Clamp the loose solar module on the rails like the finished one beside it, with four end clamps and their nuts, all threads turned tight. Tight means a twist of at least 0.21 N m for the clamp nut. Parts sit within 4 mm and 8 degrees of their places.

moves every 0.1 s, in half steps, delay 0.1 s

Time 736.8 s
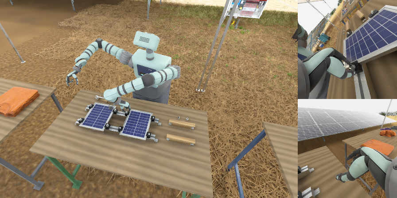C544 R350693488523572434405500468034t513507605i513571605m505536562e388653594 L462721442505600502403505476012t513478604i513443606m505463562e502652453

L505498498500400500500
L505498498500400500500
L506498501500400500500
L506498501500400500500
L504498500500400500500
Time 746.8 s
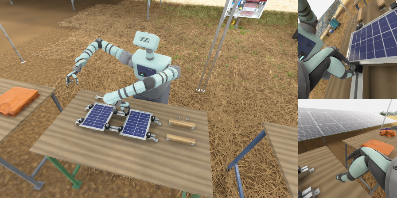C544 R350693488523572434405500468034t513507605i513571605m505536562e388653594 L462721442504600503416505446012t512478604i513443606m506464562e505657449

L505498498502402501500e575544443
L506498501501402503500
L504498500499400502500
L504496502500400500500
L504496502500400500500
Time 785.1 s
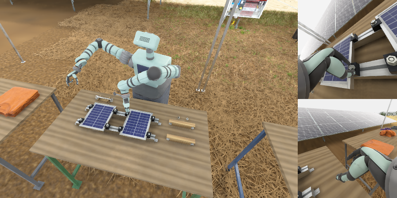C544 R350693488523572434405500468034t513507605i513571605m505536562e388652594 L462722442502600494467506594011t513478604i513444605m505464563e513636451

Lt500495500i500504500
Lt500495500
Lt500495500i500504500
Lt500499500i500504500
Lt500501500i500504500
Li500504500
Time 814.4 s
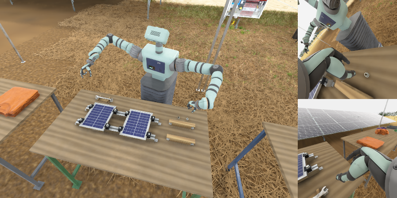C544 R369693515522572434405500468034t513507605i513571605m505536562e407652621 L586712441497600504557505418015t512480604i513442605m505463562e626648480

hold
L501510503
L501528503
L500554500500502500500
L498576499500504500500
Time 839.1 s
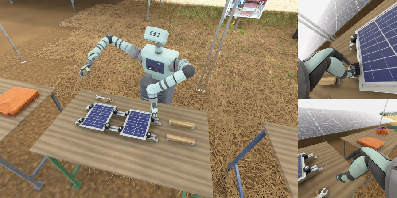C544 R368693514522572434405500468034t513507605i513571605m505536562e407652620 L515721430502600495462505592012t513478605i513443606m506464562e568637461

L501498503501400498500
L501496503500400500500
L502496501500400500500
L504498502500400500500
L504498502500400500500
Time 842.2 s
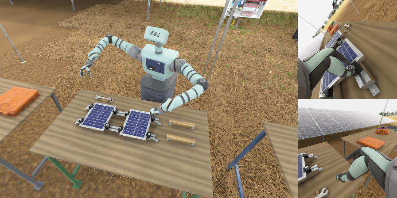C544 R368693514522572434405500468034t513507605i513571605m505536562e407652620 L514721430494600501597506478005t512474605i513448606m506464562e600665459

L501496503500504500500t500498499i500503499
L501498503500520500500t501492497i501508497m500500499
L502498501500542500500t502487495i502513494m500500497
L502498501498568499500t502483494i503515494
L502498501498588499500t501485495i503515494m500500497
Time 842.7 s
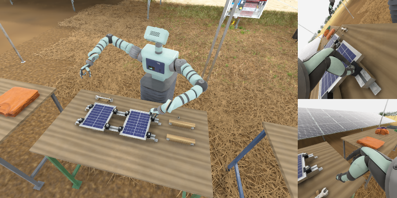C544 R368693514522572434405500468034t513507605i513571605m505536562e407652620 L514721430495600502593506463002t513472605i513451606m506464561e597666457

L501498503500598500500m500500497
L501496503500600500500
L501496503500600500500m500500497
L501498503500600500500
L503498504498598499500
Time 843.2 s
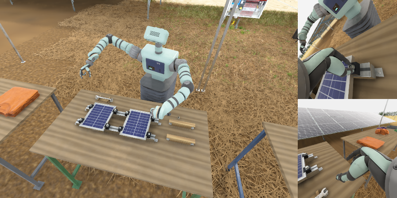C544 R368693514522572434405500468034t513507605i513571605m505536562e407652620 L514722430498600506529506405001t513471604i515451606m506464557e570666454

L503496504498598499500t502486495m500500498
L503496504498600499500
L503498504496600498500
L505498503498600499500m500499498
L505496503498602499500
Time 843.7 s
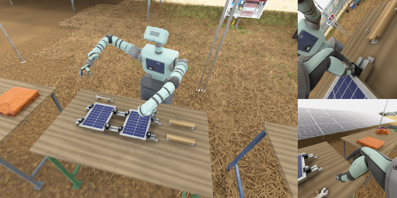C544 R368693514522572434405500468034t513507605i513571605m505536562e407652620 L514721430503600505441505419001t514471604i515451606m506463554e547660460

L506498501498602499500
L504498500498600499500
L504496500498600499500
L504496500500598500500
L504498500500598500500
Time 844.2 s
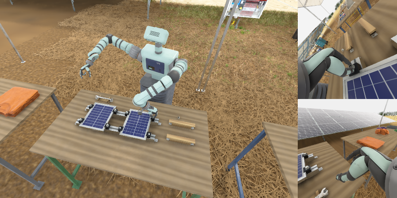C544 R368693515522572434405500468034t513507605i513571605m505536562e407652620 L514721430506600500400506501002t513471604i515451606m506462553e547648462

L504498500499598502500
L503496499499598502500
L503496499500598500500
L503498499500598500500
L503498499500596500500
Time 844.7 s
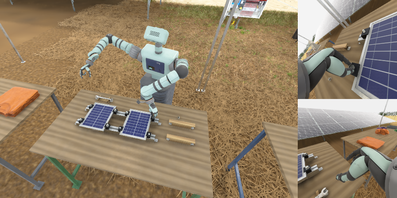C544 R368693515522572434405500468034t513507605i513571605m505536562e407652620 L514722430504600495442506581002t512471604i515451606m506462553e561638462

L503496499502596501500t503485495e590504494
L503498499502598501500
L503498499501598503500
L503496499501594503500
L503496499499576502500
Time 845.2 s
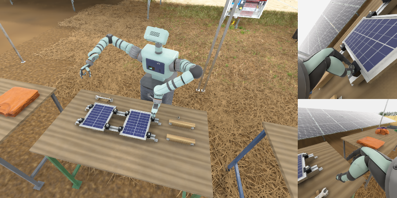C544 R368693514522572434405500468034t513507605i513571605m505536562e407652620 L514722430499600494531506595002t513471604i515451606m506463553e585638461

L500496500499556502500
L500496500502530501500
hold
hold
hold
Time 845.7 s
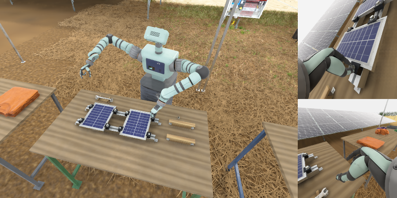C544 R368693514522572434405500468034t513507605i513571605m505536562e407652620 L514722430496600496569506572002t513472604i515452606m506463553e594640463

Lt501492498i500507498
Lt500499500i500499500
Lt500501500
Lt500501500i500498500
Lt500502500i500498500
Lt500502500i500497500
Lt500505500i499494500m500501504
Lm500501506
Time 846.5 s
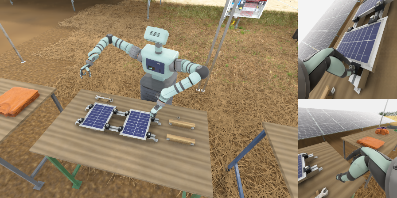C544 R368693514522572434405500468034t513507605i513571605m505536562e407652620 L514721430496600496568506573008t513476605i514448606m506463553e594640463

Lt500502500m500501507
Li499499500m499500505
Lm499500504
hold
L504496502500492500500
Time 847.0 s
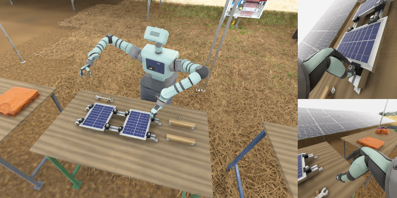C544 R368693514522572434405500468034t513507605i513571605m505536562e407652620 L514721430496600496568506573012t513478605i513443606m505464561e594640463

L504494502500480500500
L501496503500456500500e469494494
L501498503500426500500
L501496503498406499500
L499496502498400499500
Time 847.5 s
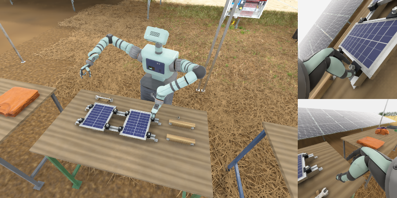C544 R368693514522572434405500468034t513507605i513571605m505536562e407652620 L515721430498600495532505595012t513478605i513443606m505464562e588639462

L501496503498398499500
L502498501498398499500
L501498503500398500500
L503498504500400500500
L503498504500400500500
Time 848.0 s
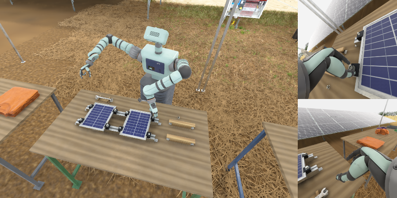C544 R368693514522572434405500468034t513507605i513571605m505536562e407652620 L514721430503600495441505580012t513478605i513443606m505464562e564639461

L501496503500400500500
L502496501501400498500
L502498501501402498500
L502498501500402500500
L502498501499400502500
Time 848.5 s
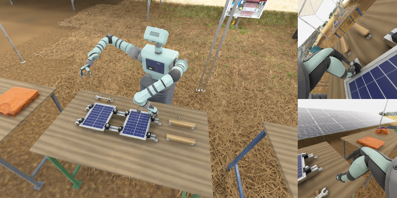C544 R368693514522572434405500468034t513507605i513571605m505536562e407652620 L514721430506600500400506498012t513478605i513443606m505464562e548647462

L504498502499400502500
L504498500500402500500
L504498500500402500500
L504498502500402500500
L506498501500402500500
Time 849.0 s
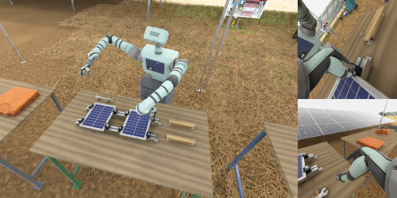C544 R368693514522572434405500468034t513507605i513571605m505536562e407652620 L514721430503600505452505412012t513478605i513443606m505464562e548661459

L506498501499400502500
L506498501499400502500
L505498503501400503500
L504498502501400503500
L504496502499400502500
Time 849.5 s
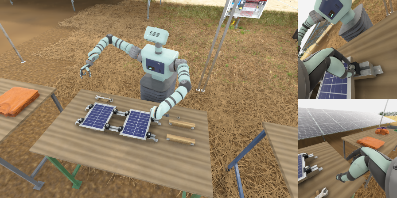C544 R368693514522572434405500468034t513507605i513571605m505536562e407652620 L514721430498600505535505406012t513478605i513443606m505464562e568665454

L502496501499400502500
L501496503499400502500
L501496503499414502500
L501496503498438504500
L501496503498464504500
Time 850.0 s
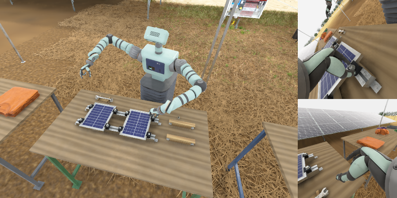C544 R368693514522572434405500468034t513507605i513571605m505536562e407652620 L514721430496600502594505466012t513478605i513443606m505464562e596665457

L501496503501484503500
hold
hold
hold
hold
L503500504498494499500t500493500i500507500
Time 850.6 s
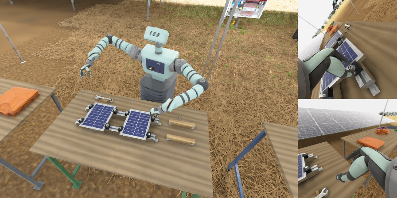C544 R368693514522572434405500468034t513507605i513571605m505536562e407652620 L514721430494600501597506477012t513478605i513443606m505464562e600664458

L504502502498486499500
Lt500493499i500507499
Lt500493499i501507499
Lt500497499i501504499
L501498503500502500500t501491497i502509497m500500499
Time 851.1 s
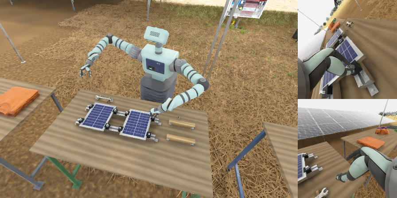C544 R368693514522572434405500468034t513507605i513571605m505536562e407652620 L514722430494600500598506483003t513472605i513450606m505464562e601664459

L501496503500520500500t501486495i502514494m500500497
L502496501500542500500t501484494i502515494
L502498501500568500500m500500497
L501498503498588499500m500500497
L501498503498596499500t501486495
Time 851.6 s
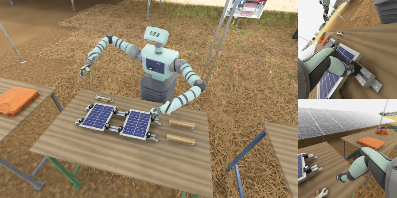C544 R368693514522572434405500468034t513507605i513571605m505536562e407652620 L514722430495600502585505447001t513471604i513451605m505464559e595666457

L501496503500598500500m501500497
L501496503500598500500
L501498503498598499500
L503498504498598499500i503515494m500500498
L503496504498598499500
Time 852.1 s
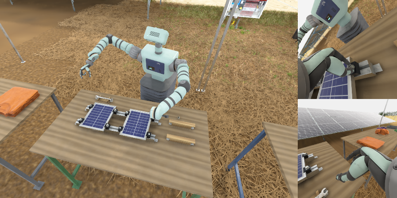C544 R368693514522572434405500468034t513507605i513571605m505536562e407652620 L514722430498600505509505401001t513471604i513451605m506463555e567665454

L503496504496598498500
L503496504496600498500m500499499
L505498503498600499500
L505498503498598499500
L506496501496600498500
